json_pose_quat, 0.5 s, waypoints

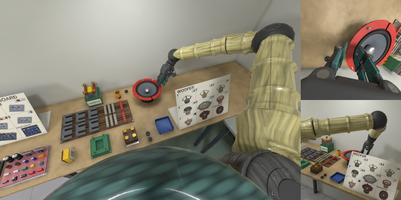R 783 -343 139, -1 36 -93, -3 93 36, 31. Base. Head -19 52. Camera 121 -26 845, 58 -20 -79, -33 -94 0
{"arm": {"position": [0.783, -0.343, 0.139], "rotation": [0.002, 0.014, -0.983, -0.183], "gripper": 0.031}, "base": [0.000, 0.000, 0.000], "head": [-0.334, 0.908]}

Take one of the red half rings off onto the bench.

{"arm": {"position": [0.783, -0.331, 0.119], "rotation": [-0.002, 0.013, -0.983, -0.181]}}
